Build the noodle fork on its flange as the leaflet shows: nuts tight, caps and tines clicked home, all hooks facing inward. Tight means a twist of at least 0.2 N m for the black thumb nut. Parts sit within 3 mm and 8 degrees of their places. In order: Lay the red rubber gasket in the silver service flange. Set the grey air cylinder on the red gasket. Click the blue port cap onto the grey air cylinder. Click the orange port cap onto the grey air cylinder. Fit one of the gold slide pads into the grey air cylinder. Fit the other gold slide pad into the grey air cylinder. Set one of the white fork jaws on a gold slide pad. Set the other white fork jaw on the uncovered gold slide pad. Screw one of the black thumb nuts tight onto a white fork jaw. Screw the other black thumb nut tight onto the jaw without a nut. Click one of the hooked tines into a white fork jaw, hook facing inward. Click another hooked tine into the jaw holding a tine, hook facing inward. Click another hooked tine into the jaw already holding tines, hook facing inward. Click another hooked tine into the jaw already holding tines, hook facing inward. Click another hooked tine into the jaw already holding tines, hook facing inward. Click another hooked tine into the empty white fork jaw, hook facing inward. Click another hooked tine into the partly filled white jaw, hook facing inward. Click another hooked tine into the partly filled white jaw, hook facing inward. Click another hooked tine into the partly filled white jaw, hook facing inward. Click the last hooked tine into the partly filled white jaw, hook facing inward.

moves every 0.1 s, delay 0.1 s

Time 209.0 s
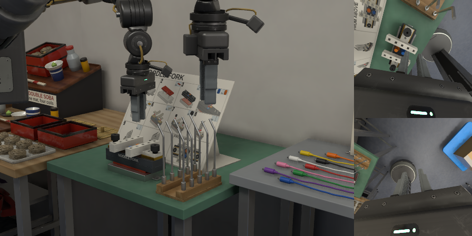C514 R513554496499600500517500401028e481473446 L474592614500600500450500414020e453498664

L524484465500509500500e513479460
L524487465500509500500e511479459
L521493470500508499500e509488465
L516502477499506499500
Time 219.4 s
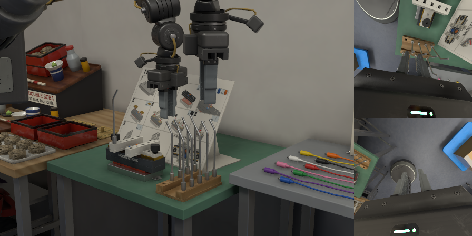C514 R513554496499600500517500402028e481473446 L492587602500600500565500576020e459494648

L501522500
L501525501
L501519501499500500480
L500510501
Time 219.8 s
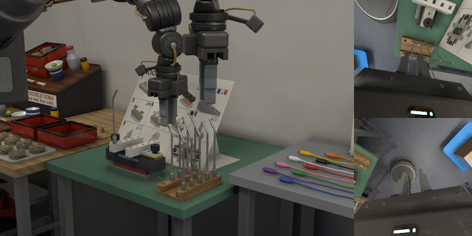C514 R513554496499600500517500401028e481473446 L493595602500600500565500576020e460500647

L499504500
hold
hold
hold
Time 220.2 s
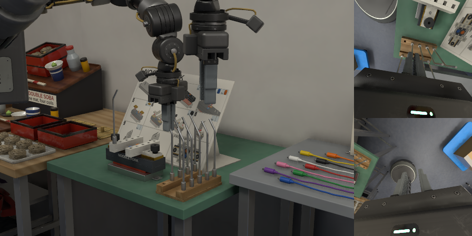C514 R513554496499600500517500401028e481473446 L492597602500600499565500576004e460501647

hold
hold
L500490501
L500480500
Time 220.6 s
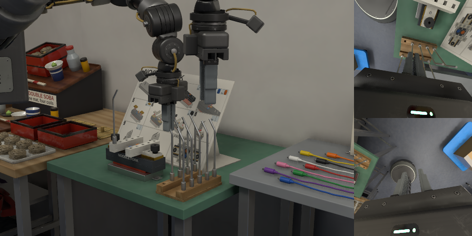C514 R513554496499600500517500401028e481473446 L493596602500600499565501576004e460500647

L499473500
L499474500500502500500
L499479500500508500500
L499485501500515500500
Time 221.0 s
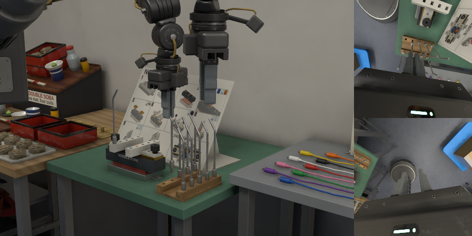C514 R513554496499600500517500402028e481473446 L492586602500600499568500573004e458493648

L496488504500524500500e495483500
L493488507500531500500
L489488510500537500500
L485488514500541500500
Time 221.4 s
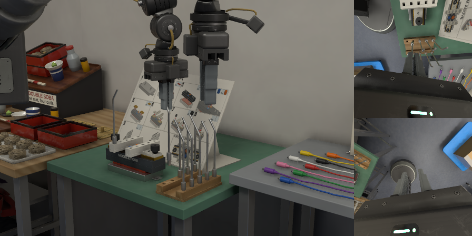C514 R513554496499600500517500402028e481473446 L490581605500600499592500540004e456486650

L482489517500543500500
L480491518500543500500e487482516
L480491518500543500500e486481515
L480491518500543500500e485482516
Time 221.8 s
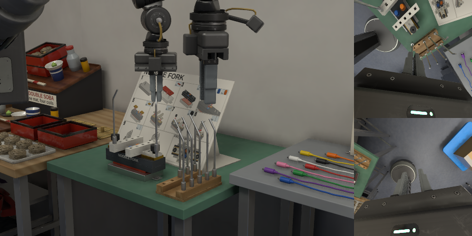C514 R513554496499600500517500402028e481473446 L482577612500600500598500480004e450479657

L479492519500543500500e484485517
L479492519500543500500e484486517
L479492519500543500500e483486517
L479492520500544500500
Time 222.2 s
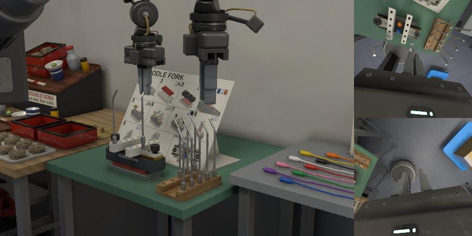C514 R513554496499600500517500401028e481473446 L474574619500600500569500428004e444473664

L479492519500544500500
L480492518500543500500
L480493518501543500500e482489514
L481494518501543500500e482490513
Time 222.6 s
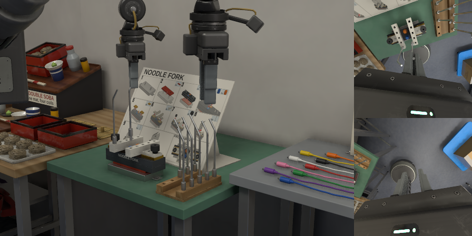C514 R513554496499600500517500401028e481473446 L465571627500600500514500401004e436468671

L483497516500543501500e485494513
L485500514500543501500e488498513
L488505510500539500500e493501510
L492508507500533500500e497504507
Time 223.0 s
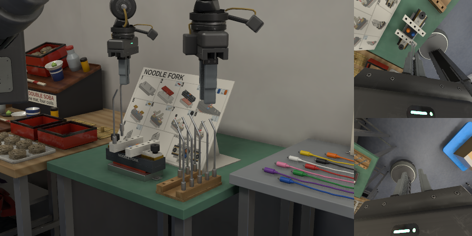C514 R513554496499600500517500402028e481473446 L459571632500600500457500410004e431467676

L495509504500526500500e500505504
L498508502500518500500
L499504500500509500500
L500501500
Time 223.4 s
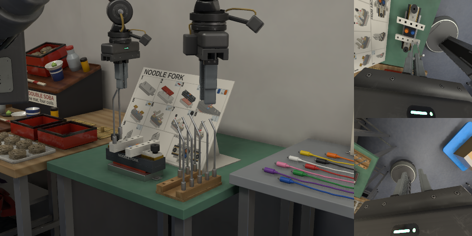C514 R513554496499600500517500401028e481473446 L458574634500600500434500425004e431469677

hold
L500500500500500500500
hold
L500501500
L500502500500501500500
L500504499
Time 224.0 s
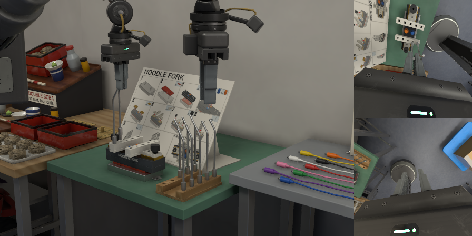C514 R513554496499600500517500402028e481473446 L458574633500600500434500425004e432469677

L500505499
L500505500
L500505500
L500506500
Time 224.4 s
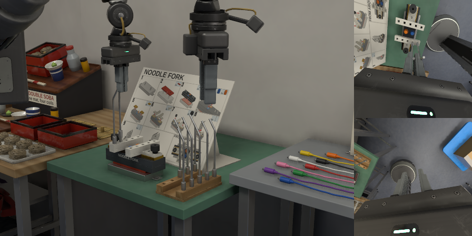C514 R513554496499600500517500402028e481473446 L458577633500600500433500426004e433471677

L499506500
L500505500
L500505500
L500505500
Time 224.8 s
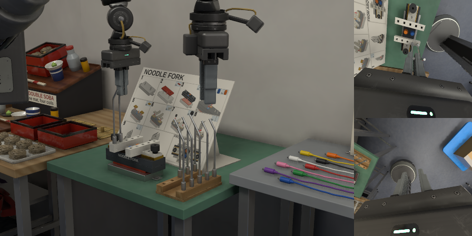C514 R513554496499600500517500402028e481473446 L458579633500600500433500426004e434473677

L499505500
L499507500
L500509501
L500511501
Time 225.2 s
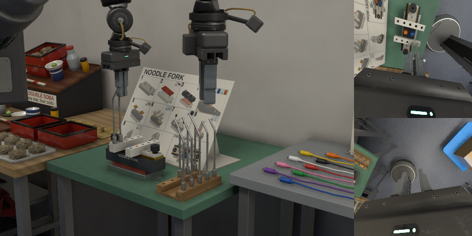C514 R513554496500600500517500401028e481473446 L458579633500600501433501426004e435473677

L500500501
hold
hold
hold
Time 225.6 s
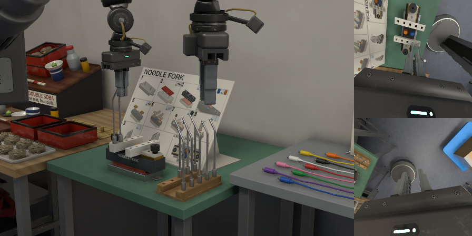C514 R513554496499600500517500402028e481473446 L458579633500600500433500426004e434473677

hold
hold
L500501501500500500510
L500501501500500500509
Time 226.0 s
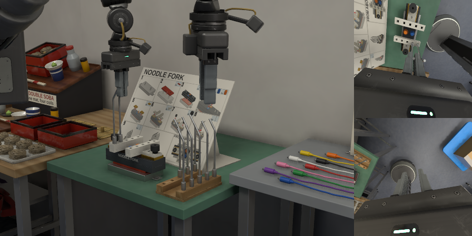C514 R513554496499600500517500401028e481473446 L458579633500600500433500426004e434474677

hold
L500500500
L500497499
L500489499
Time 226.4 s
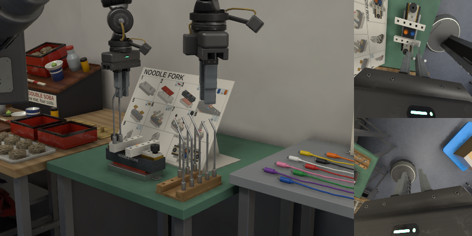C514 R513554496499600500517500402028e481473446 L458579633500600500433500426013e434474677

L500481500
L500479500
L503482498500500500507
L508492495
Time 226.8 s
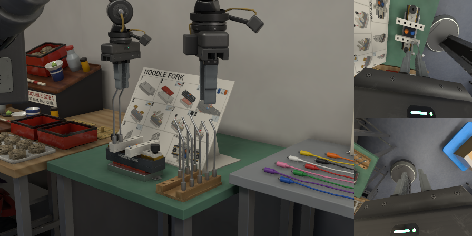C514 R513554496499600500517500402028e481473446 L458572633500600500433500426013e431469677

L515501491
L523509485
L532513480e526510476
L539517475499499500500e530513469
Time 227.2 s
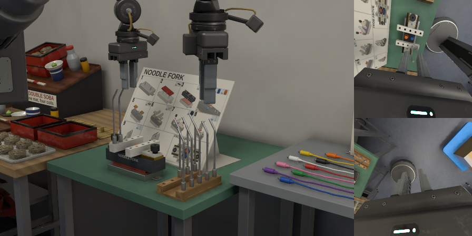C514 R513554496499600500517500401028e481473446 L467574628500600500433500426020e438471670

L545519472e532518465
L547520470500499500500
L547520470
L542518474500499499500
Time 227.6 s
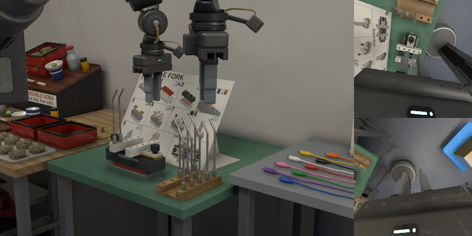C514 R513554496500600500517500402028e481473446 L486582616499600500434499425020e451479655

L534515479
L525511484
L516507490
L508503496
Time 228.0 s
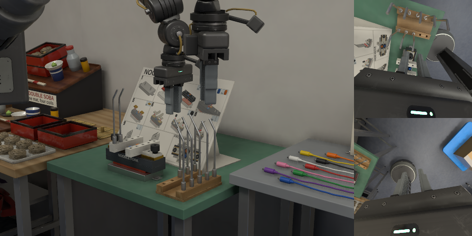C514 R513554496499600500517500402028e481473446 L497587609499600500435499424020e457485645

L503501499
hold
hold
L500510500
L500521500
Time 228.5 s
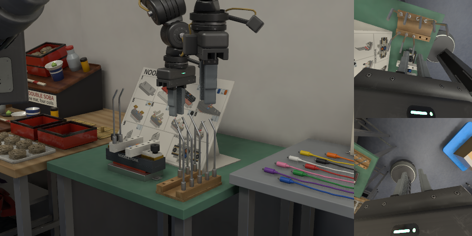C514 R513554496499600500517500402028e481473446 L498588609500600500435500424020e458487645

L500525500
L500519500500500500480
L500510500
L499503500
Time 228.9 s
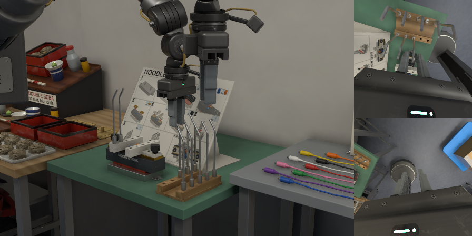C514 R513554496499600500517500401028e481473446 L498596609500600500435499424020e459492644

L499500500
hold
hold
hold
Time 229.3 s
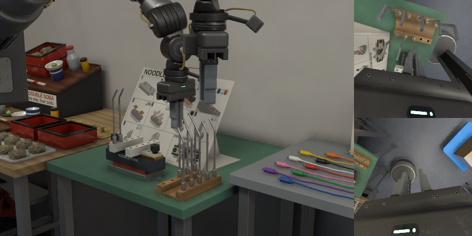C514 R513554496499600500517500401028e481473446 L498597608500600500435500424004e459492644

hold
L500490500
L500480500
L500474500500499500500
L499474500500497500500
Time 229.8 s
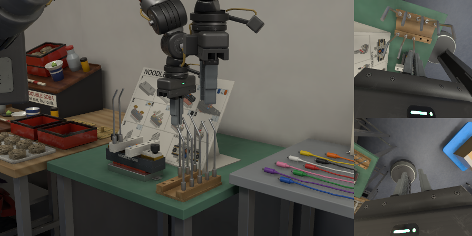C514 R513554496499600500517500402028e481473446 L498592608500600500435500424004e458488645

L499478500500492500500
L500481500500486500500
L500481500500478500500
L500478500500471500500e495488502
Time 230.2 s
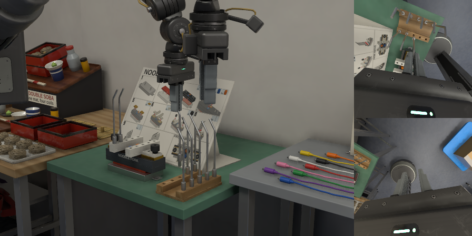C514 R513554496499600500517500402028e481473446 L498583608500600500446500416004e456483646

L499475501500464500500
L498473502500460500500
L495475504500457500500
L492480507500457501500
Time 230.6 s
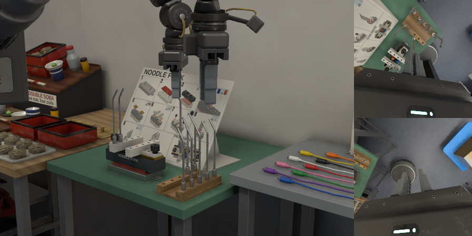C514 R513554496499600500517500402028e481473446 L497573609501600500496500400004e454479649

L489486510500457501500
L486490512500457500500
L482495514500457500500e490497521
L479499517500457500500e488493520
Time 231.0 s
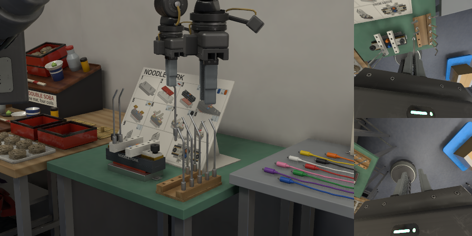C514 R513554496499600500517500402028e481473446 L493567613501600500554499416004e450479656

L477502519500457501500e487496523
L475504520500457500500
L475506521500457500500
L475506521500457500500e485499524
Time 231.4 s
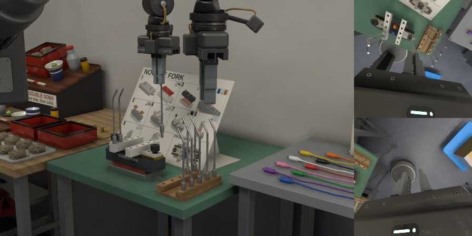C514 R513554496499600500517500401028e481473446 L483568620501600500592499461004e445479667

L474507521500456501500e484496522
L474506521500456501500e484500523
L474506520500457501500e484506525
L475506520500458500500e483507525
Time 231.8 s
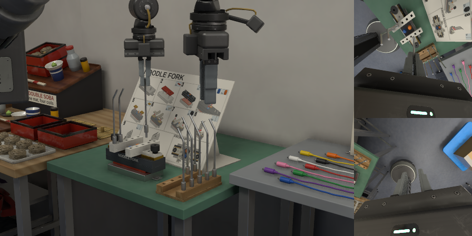C514 R513554496499600500517500401028e481473446 L473571629500600500598500521004e438480677

L477506519500461500500e484506522
L480505517500466500500e486505518
L485503512500475501500
L490502507500483501500
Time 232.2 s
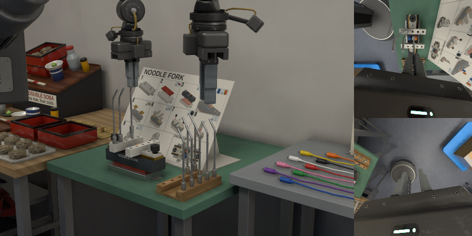C514 R513554496499600500517500402028e481473446 L464573636501600500574499567004e433482684

L495501503500491500500
hold
hold
hold
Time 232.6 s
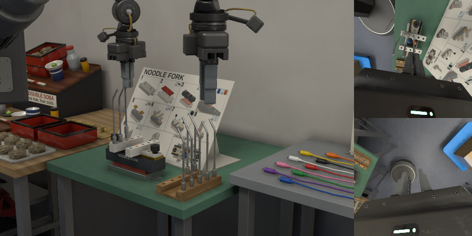C514 R513554496499600500517500401028e481473446 L462574638500600500567500575004e432482686

L500500501
L500502501500500501500
L500504501
L500505500
L500505500
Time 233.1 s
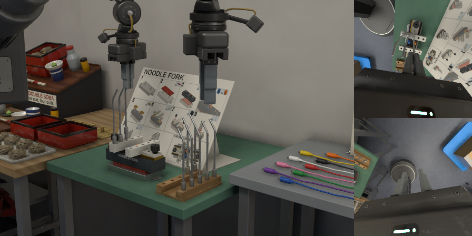C514 R513554496499600500517500401028e481473446 L462575638499600500566500575004e432483686

L500505500
L500505500
L500505500
L500505500
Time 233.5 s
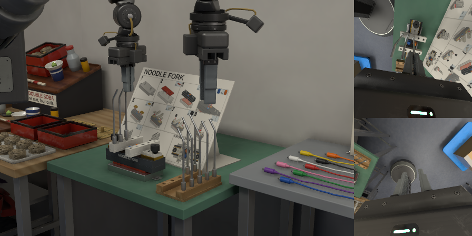C514 R513554496499600500517500402028e481473446 L462577638499600500567500575004e433485686

L500506500
L500506500
L500505500
L499506500
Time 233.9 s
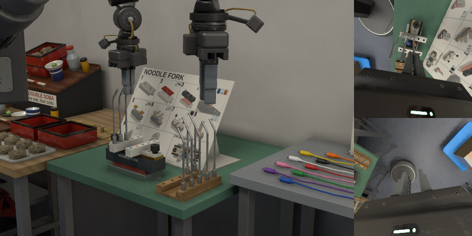C514 R513554496499600500517500402028e481473446 L462579638499600500567500575004e434486686

L499508501
L500511501
L501500501
hold
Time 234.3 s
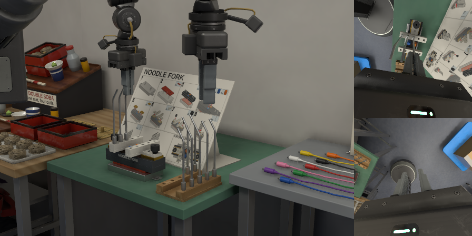C514 R513554496500600500517500402028e481473446 L462579638500600500567500575004e433487686

hold
hold
hold
hold
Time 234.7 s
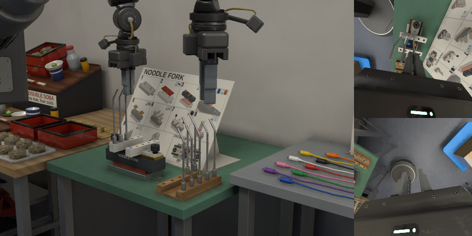C514 R513554496499600500517500402028e481473446 L462579638500600500567500575004e433487686

L500500500500500500510
L500500500500500500509
hold
hold
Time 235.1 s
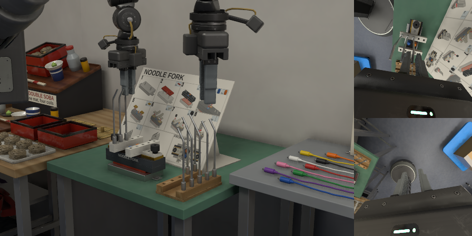C514 R513554496499600500517500401028e481473446 L462579638500600500567500575013e433487686

L500496500
L500488500
L500481500
L501480500e494483498
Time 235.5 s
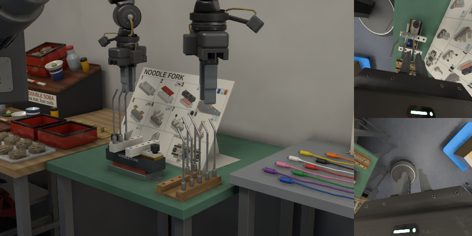C514 R513554496499600500517500401028e481473446 L462575638500600500567500575013e432484686

L503484498500500500507e497482494
L509493495
L516502490
L525509486
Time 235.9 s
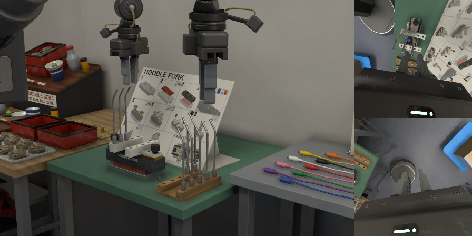C514 R513554496500600500517500401028e481473446 L466572636500600500567500575020e434480682

L533513482
L542517477500499500500
L546520473
L549521471e533516457
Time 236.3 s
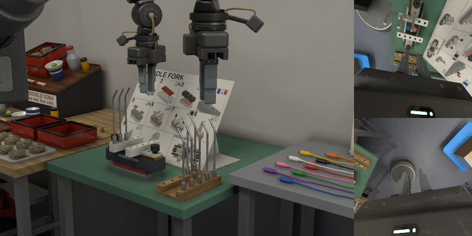C514 R513554496500600500517500402028e481473446 L481578627499600500566501575020e446486671

L548521472500499499500
L544518476
L535515480
L526511486
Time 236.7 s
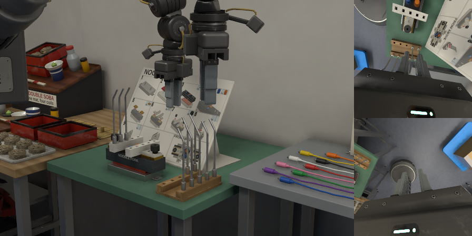C514 R513554496499600500517500401028e481473446 L499585617499600500565501576020e456492654

L516507491
hold
L502501499
hold
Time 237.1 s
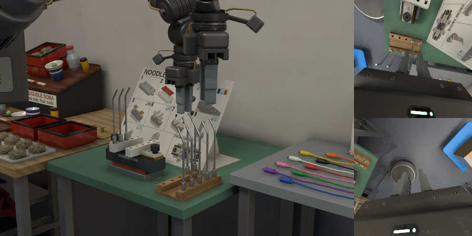C514 R513554496499600500517500402028e481473446 L503587615499600500565500576020e458494650

hold
L500511501500499500500
L500522501
L499525501
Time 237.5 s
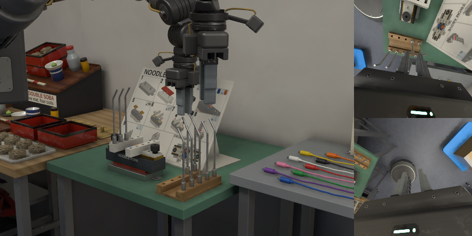C514 R513554496499600500517500401028e481473446 L503592615499600500565500576020e459498650

L500519501500500499480
L500510500
L499504500
hold
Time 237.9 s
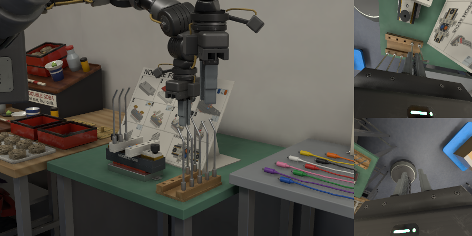C514 R513554496499600500517500401028e481473446 L503597615500600500565500576004e460501650

hold
hold
L500490500
L500480500e497483500
L500473500500501500500
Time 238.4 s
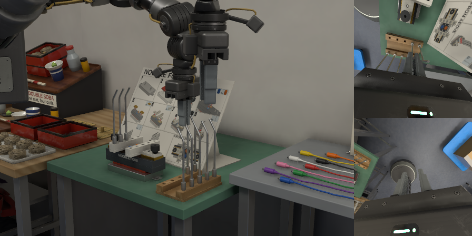C514 R513554496499600500517500401028e481473446 L503594615500600500565500576004e459498650

L499474500500502500500
L499478500500508500500
L499483501500515500500
L499483502500523501500
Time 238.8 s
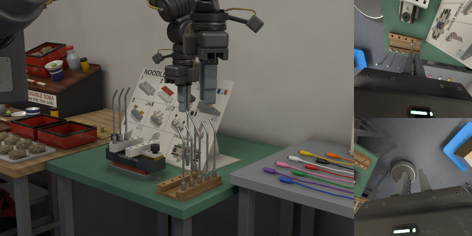C514 R513554496499600500517500401028e481473446 L503585615500600500570500571004e457491650

L498482503500530501500
L494481504500537500500
L490481506500541500500e489474504
L487483509500542500500e488474506
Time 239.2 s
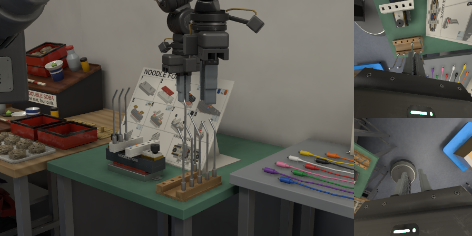C514 R513554496499600500517500402028e481473446 L502578616500600500594500533004e454483651

L484486512500543500500e487476509
L481489514500543500500
L479492517500543500500
L477494518500543500500
